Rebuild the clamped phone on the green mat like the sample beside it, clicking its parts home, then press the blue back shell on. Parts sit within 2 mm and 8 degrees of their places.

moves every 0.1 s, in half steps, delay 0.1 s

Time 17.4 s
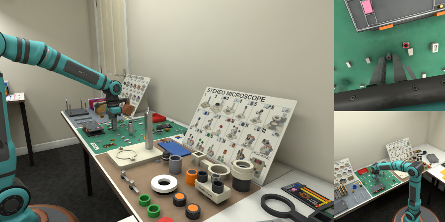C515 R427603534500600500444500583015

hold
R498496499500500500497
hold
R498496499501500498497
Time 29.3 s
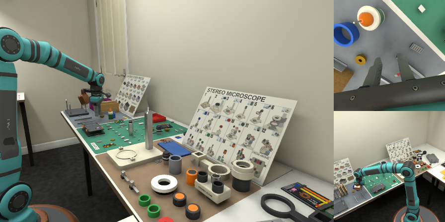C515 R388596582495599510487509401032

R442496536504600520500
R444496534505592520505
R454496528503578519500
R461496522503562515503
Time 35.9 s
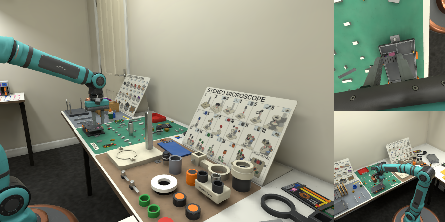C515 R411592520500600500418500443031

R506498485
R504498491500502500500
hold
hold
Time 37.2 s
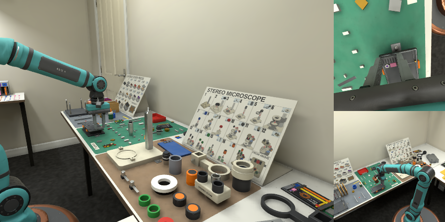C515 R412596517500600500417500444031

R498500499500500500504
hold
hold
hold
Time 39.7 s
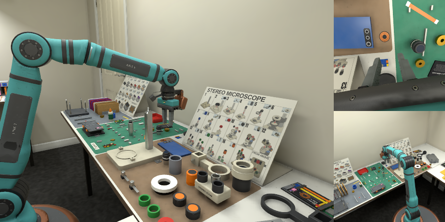C515 R505587505499600500435499576035

R561530513500522497500
R534534508
R517530504
R506524502500502500500
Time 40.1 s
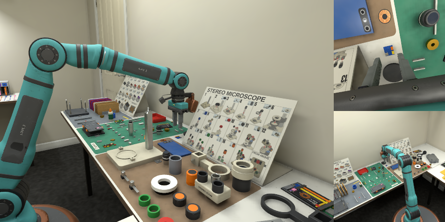C515 R516592507500600500445500584035

R502518501
R500514500
hold
hold
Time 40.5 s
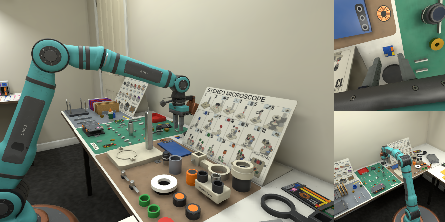C515 R516595507500600500446500584035

hold
hold
R498512499
R499528497500498500500
R499540497
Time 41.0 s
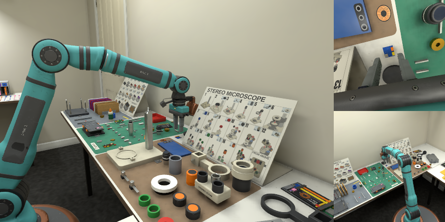C515 R516596507500600500446500584035

R499540497501496498500
R498534499
R498528499
R498520499
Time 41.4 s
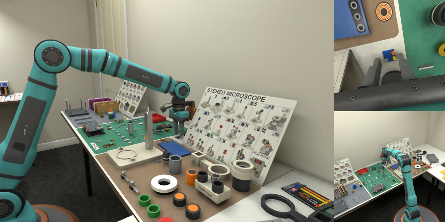C515 R517603507500600500444500583035

R498514499500500500500
hold
hold
hold
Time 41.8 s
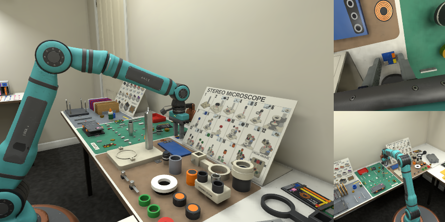C515 R517605507500600500444500583035

hold
R498498499500500500497
hold
R498496499500500500497
R498496499
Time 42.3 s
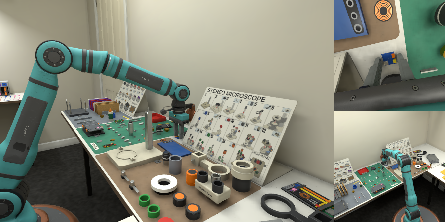C515 R517605507500600500444500583032

R498496499500500500497
hold
R498498499500500500497
hold
R498494499
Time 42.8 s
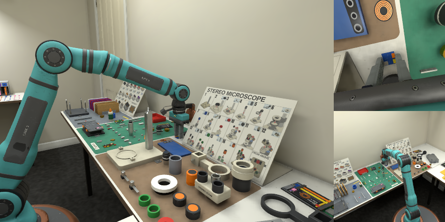C515 R517605507500600500444500583025

R498478499
R494458498
R474430492500502500500
R447412486500506500500
R401424475501510498500
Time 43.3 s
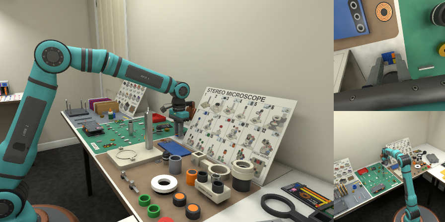C515 R516601507500600500444500583025

R363448464500512500500
R335474460500514500500
R322490460500514500500
R317496468500512500500
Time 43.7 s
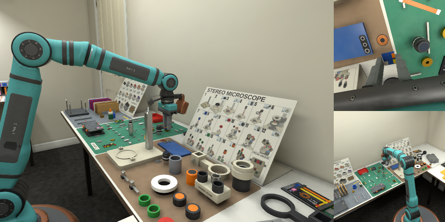C515 R499592503500600500449500586025

R314498475500510500500
R313498487
R312498495
R313500509
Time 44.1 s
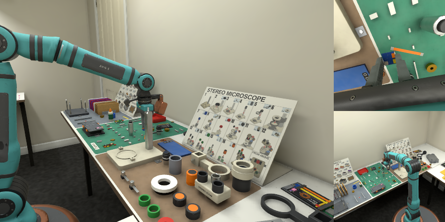C515 R472592499501600500454500589025

R313500519501498503500
R316500530501494503500
R320500540501490503500
R327498547500488500500
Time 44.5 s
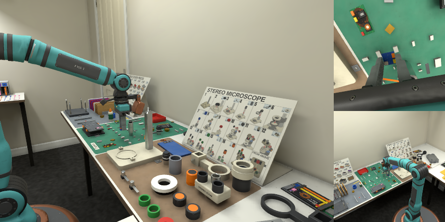C515 R443592501500600500454500589025

R339498550500488500500
R363498545502488501500
R389498540501490503500
R417500529501492503500
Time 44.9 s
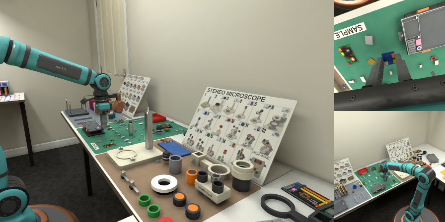C515 R419592508501600500448501586025

R439498523
R456498517502496501500
R468498513502496501500
R477498509
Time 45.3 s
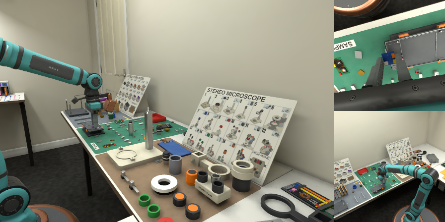C515 R407592512500600500445500584025

R485498505
R491498503
hold
hold
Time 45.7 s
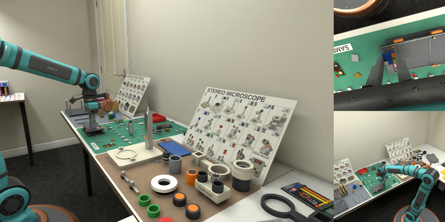C515 R404592514500600500444500583025

hold
hold
R499508497500500500490
R499516497500500500490
R500522500500500500490
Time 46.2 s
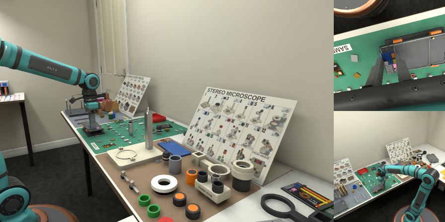C515 R404592514500600500444500583025

R500520500
R500516500
R499512497
R499508497
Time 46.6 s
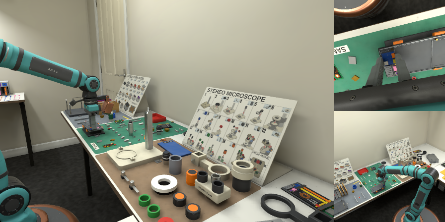C515 R404596514500600500444500583025

R498504499500500500510
R498500499500500500505
hold
hold
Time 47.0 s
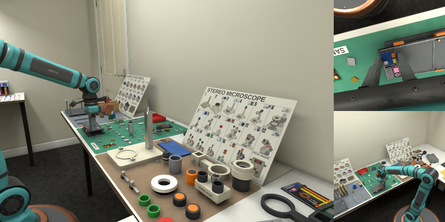C515 R404597514500600500444500583031

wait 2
R500484500
R502470504500502500500
R515468532500508500500
R529478560500516500497
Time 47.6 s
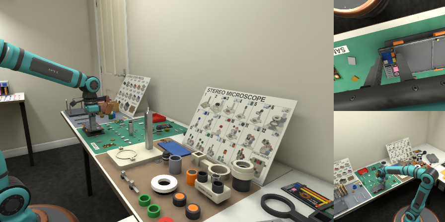C515 R404596514500600500444500583030

R541494587500520500500
R545504594500522500497
R539508583500520500500
R532506570500518500496
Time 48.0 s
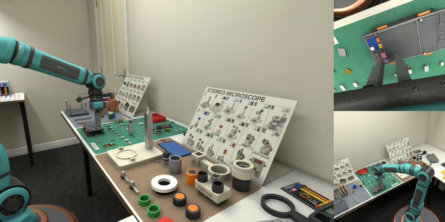C515 R410594525500600500452500588024

R525506553501514498500
R518504540501512498500
R513502528
R510500522502506501500
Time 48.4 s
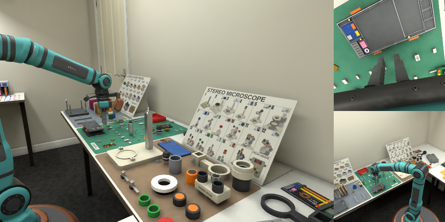C515 R414595534500600500460500591020

R506500516
R504500510
R502498505500502500500
hold
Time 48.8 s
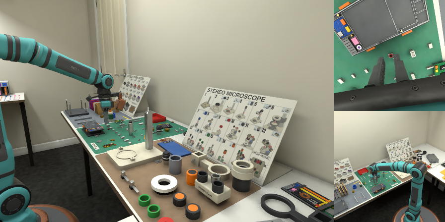C515 R416595538500600500462500592020

hold
R498498499
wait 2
R498514499
R500528500
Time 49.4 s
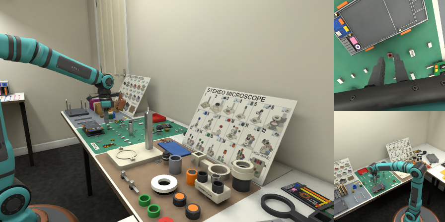C515 R416595538500600500463500593020

R500540500
R501542498
R499536497
R499528497
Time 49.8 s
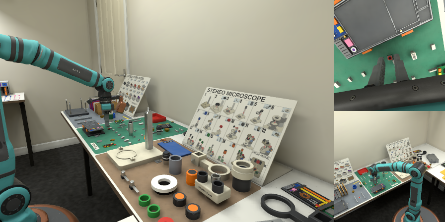C515 R416600538500600500463500593020

R498520499
R498514499
hold
hold
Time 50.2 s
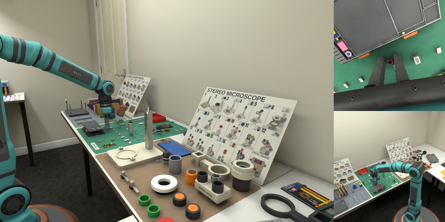C515 R416604538500600500463500593020

hold
hold
R499498497500500500480
hold
hold
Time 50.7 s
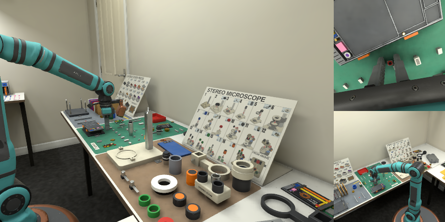C515 R416605538500600500463500593018

hold
R500488500
R498472499
R488446502501496498500
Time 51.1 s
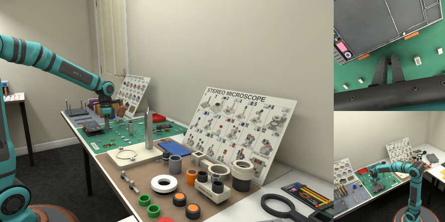C515 R416605538500600500463500593010

R467422506501492498500
R436420513501486498500
R404440522500480500500
R388468525499476502500
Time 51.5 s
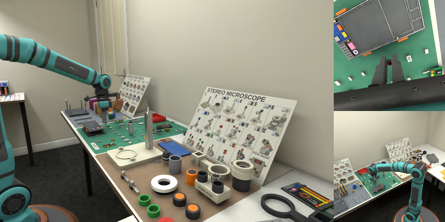C515 R411594539501600500459500591010

R394488523499478502500
R412498518501482503500
R433500513502486501500
R450500510502490501500
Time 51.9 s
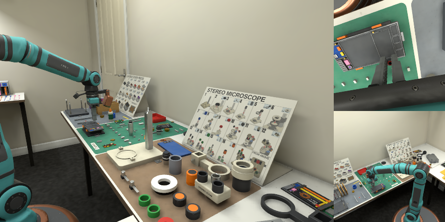C515 R396592543500600500449500586010

R464498509500492500500
R475498506
R482498503500496500500
R487498501
